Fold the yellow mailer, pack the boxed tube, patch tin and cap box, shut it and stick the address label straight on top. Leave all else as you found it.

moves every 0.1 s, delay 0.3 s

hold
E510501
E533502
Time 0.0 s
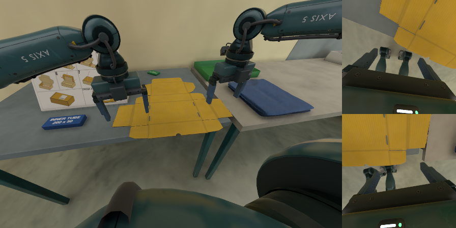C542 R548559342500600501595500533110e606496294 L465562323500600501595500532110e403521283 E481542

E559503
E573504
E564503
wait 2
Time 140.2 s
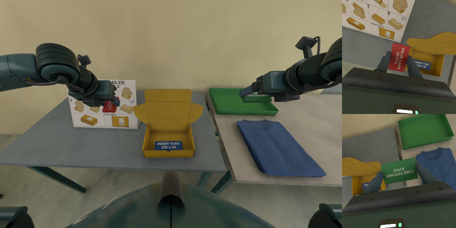C543 R573554338500574567600500500089e632528258 L444570342500587549600500501043e377523277 E500543

L541540509494500499500
L540539510494500499500
L540539510493500499500
L540540510493500499500
L540541510492500500500
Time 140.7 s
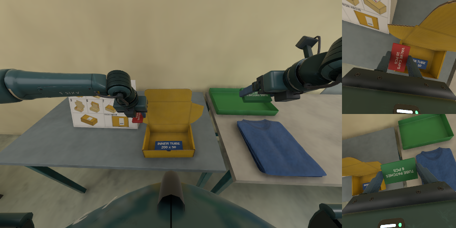C543 R573553338500574567600500500089e632528258 L467592348499593537600500501043e399527301 E500543

L536538510492500500500
L523524506495500499500
hold
hold
L499499500500500500500
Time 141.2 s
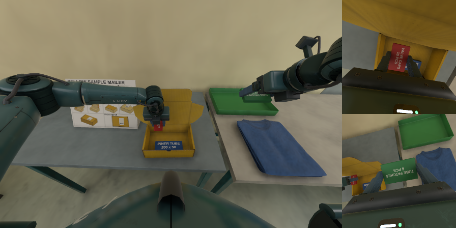C543 R573553338500574567600500500089e632528258 L485611352499597524600500502043e419538312 E500543

hold
hold
hold
L499518503
L500536505
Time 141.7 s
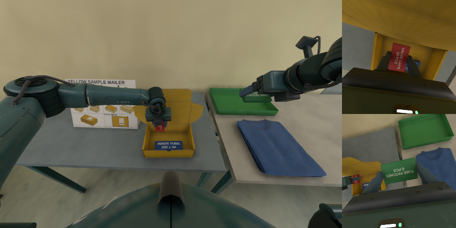C543 R573553338500574567600500500089e632528258 L486611353500597524600500502043e419538312 E500543

L500546505
L500543505
L500537503
L500529501
L500522500
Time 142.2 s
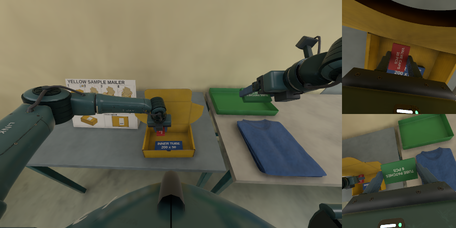C543 R573553338500574567600500500089e632528258 L485626354499597524600500502043e422545312 E500543

L500517500500500500513
L500510500
hold
hold
hold
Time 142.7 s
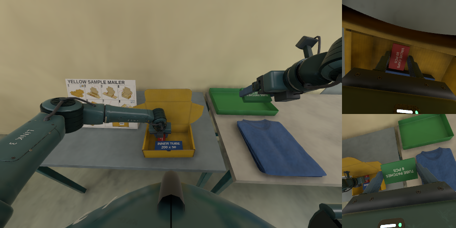C543 R573553338500574567600500500089e632528258 L486639355499597524600500501056e426554312 E500543

hold
R483515504493500500500 L500476500
R465530508486500500500 L500451500
R455538511486500499500 L499439501e489464502
R455538511490500500500 L496442498501500500500e486464499
R456539510493500500500 L485447491505500500500
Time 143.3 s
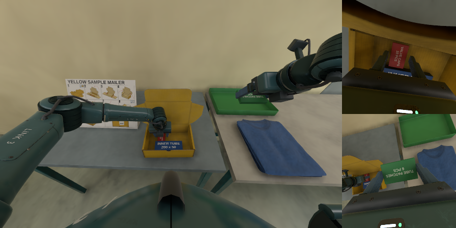C543 R566559340500580559600500500089e628525268 L486629355500597525600500501056e423548312 E500543

R455539510493499500500 L472455484509500500500
R454538510494499500500 L462460481510500501500
R455538510494500501500e461508539 L460461481508500501500
R456539510494500501500e458510536 L460461481507500500500
R456539510494500501500 L459461482506500500500
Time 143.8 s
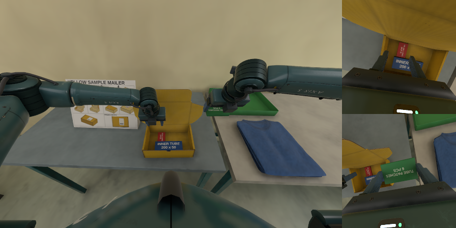C543 R545578345501588547600499500089e615524288 L478606350500594533600500501056e413535309 E500543

R455539510493499500500 L458461483506500501500
R456539511493499500500 L458460484506500501500
R456539511491500500500 L458459486507500500500
R459537510491500501500 L458459489507500500500
R474523506494500501500 L457458492507500501500
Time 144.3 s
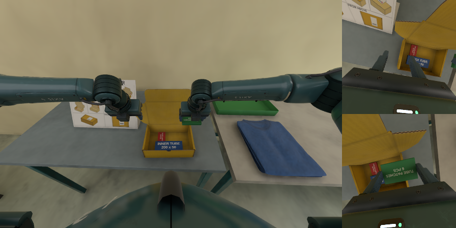C543 R522599350500594535600499501089e593530307 L457585341500589545600500501056e390525293 E500543

R491508502 L458458495508500501500
L461457501512500500500
L464460506514500500500
L476474506510500501500
hold
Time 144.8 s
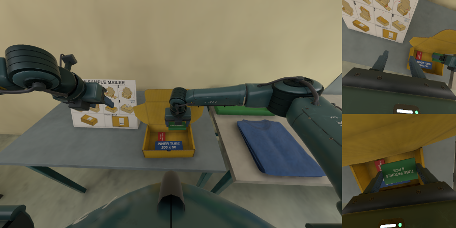C543 R508611353500597526600500500089e576539314 L434560336500580560600500500056e371526264 E500543

L500499501501500500500
hold
R500500500
hold
hold
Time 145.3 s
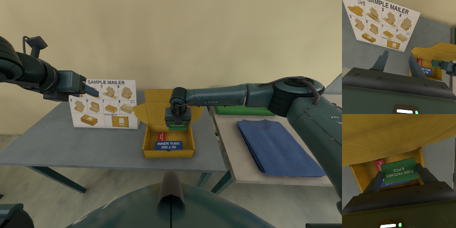C543 R508611353500597526600500501089e576539314 L428554338500574567600500500056e369528258 E500543

hold
hold
hold
R499500500
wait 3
R499518503
R498536506
R498546506500499500500
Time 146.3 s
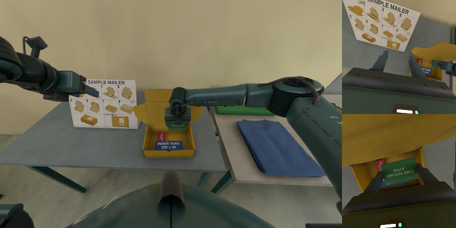C543 R508611353500597526600500500089e576539314 L428554338500574567600500500056e369528258 E500543

R498543505
R500537503
R500530501
R500523500
R500518500500500500511
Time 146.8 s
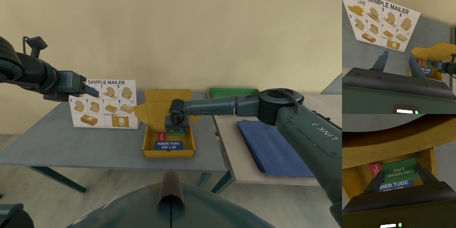C543 R507630356500597526600500501089e571550314 L428554338500574567600500500056e369528258 E500543

R499510500
hold
hold
hold
hold
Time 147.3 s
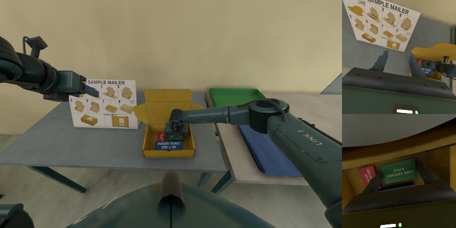C543 R507639356500597526600500501100e569555313 L428554338500574567600500500056e369528258 E500543

R500474500 L502502503495493489500
R501449500 L504505505490487477500e501496501
R501436500500502502500 L508508508487483472500e502495505
R502440495499506504500 L511510511486482473496
R507449485496515510500 L514515515484482475500
R513460474494523515488 L516517518483481476491
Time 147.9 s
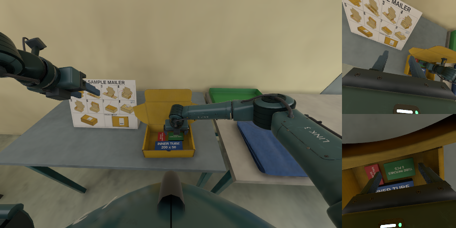C543 R507629356500597526600500501100e571549314 L429555339506578562598485510056e369527259 E500543

R520464466492527517500 L519519520482481477500
R525463462491527517472 L520520521481481478495
R529462465489527517500 L520521522480480480500
R532464471488528517460e550491467 L520521522479480481495e509501519
R534467486486528516460 L520520521478480483500e519502531
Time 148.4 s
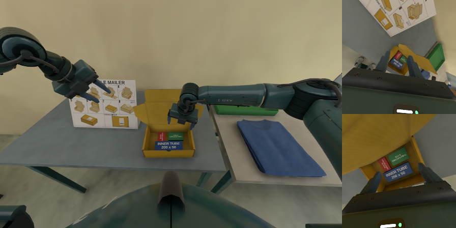C543 R513602344485597520592521467100e594538307 L437564348528587541569452554043e374526271 E500543

R533470501485528516460 L518519520476480484495
R530477519483527515460 L517518519475481486500
R527483533482527514460 L515516517474481487500
R523489545481526513464 L513513514474481488500
R519493553480525513500 L510511511475482490500
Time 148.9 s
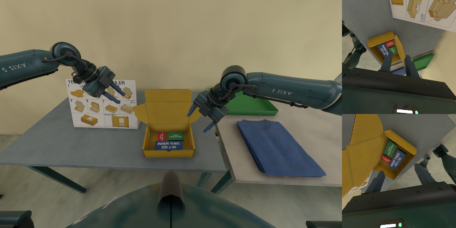C543 R530584337464593510556530422072e614535292 L446574360546587518527467590032e384528288 E500543

R513497554480524512500 L505506506484489494500
R509500549481521510500 L502502502
R504501530488513506500
R501501511496505502500
hold
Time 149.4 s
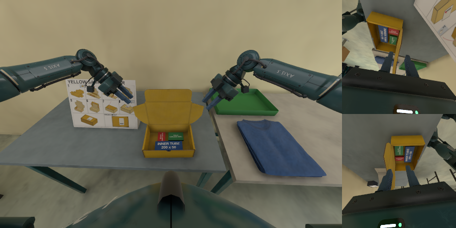C543 R541580362446584499510505401032e606539299 L451580365558582499498502600032e392532296 E500543

hold
hold
R487519500500501500494 L513519502499501500494
R475537499 L526536502
R473541499500503500492e492513505 L528541501500499500492e511512510
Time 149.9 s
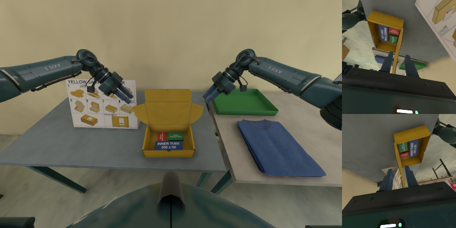C543 R541580367443582497502497400032e604539301 L451580365558582500498502600032e392532296 E500543

R480529499501507500500 L521530500500493501500e504506503
R488515495501520499493 L512516496500480501492e491497493
R495506493500534498500 L505506493500466502500
R498500493500538498500e522481485 L502499493501462501500e481476482
R498500493501534499500 L502498494501466501500e491472488
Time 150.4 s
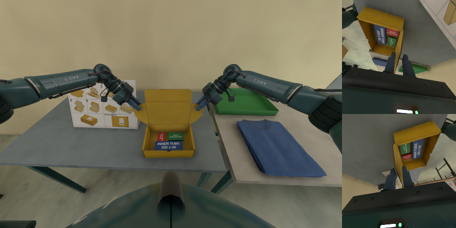C543 R532594366442582500497498400018e601544302 L461594365557582501495503600020e396536300 E500543

R498500496501531500500 L503499496500469501497e499472494
R497500497500530500500 L503500497500470501508e506471499
R496500497500529499500e497499502 L504500497501471500500e508480502
R495499497500528499500e495512505 L504500497500472500500e507496505
R495500498501529499500e492520507 L505500497500472501500e504511507
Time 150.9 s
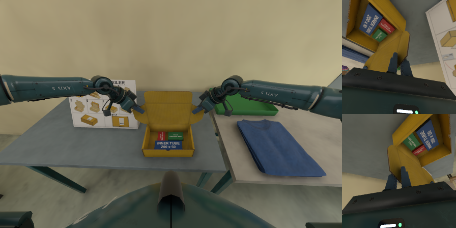C543 R530595363453583532442499418012e610537296 L463595362546583532441501581010e390525293 E500543

R494499498501534499500e483516513 L506500498500467501500e508520512
R492499498500540499500 L508499498501460501500e520516520
R490499499500545499500 L510499499501454501500e536507528
R489500499501548499503 L512499499501452501503e547502531
R495500499501525499500 L507500500500475500500
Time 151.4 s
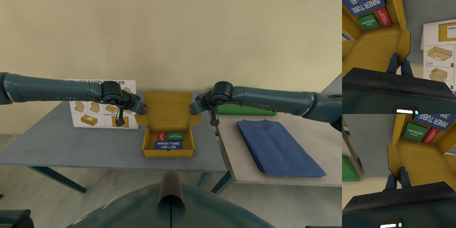C543 R528596361476583551409499458012e606541299 L466595360523583550409501541011e393524296 E500543

R503500500500488500500 L498500501500512500500
R509500500499464500500 L490499500500536500500
R509499500499458501500 L489498500499542500500e463495473
R509497500499459501507 L490496500499540499507e472487475
R511493500499464501500e525488480 L490492501500536499500e480486479
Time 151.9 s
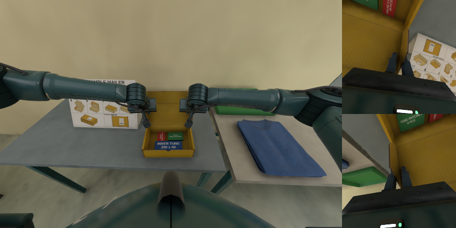C543 R525595361496583556400500494015e600542303 L468595360503583556400500505015e399527301 E500543

R511490499499468501500 L490490499500532499500
R511487499500470501505 L488488499500530499506
R515486499500470503500 L485485500500530497500e481519484
R519483500501470504500 L481483500501530496500e481530484
R519485501502470506503 L480485500502530494503e487536490
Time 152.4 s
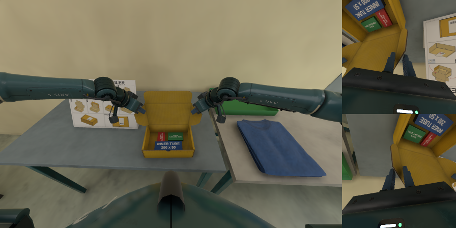C543 R531592361462583541425498434026e612539294 L463591360537583542423502564026e387523290 E500543

R516496505503468511500e500525497 L483497505503532489500e495540499
R515507510503467515500e490540505 L485508510504533485500e508544508
R507519511504469518500e480544512 L493519512505530482500e517544515
R495523510504475520512e473538516 L505524510505525480512
R482524504503484518500e474530515 L517524505504516482500
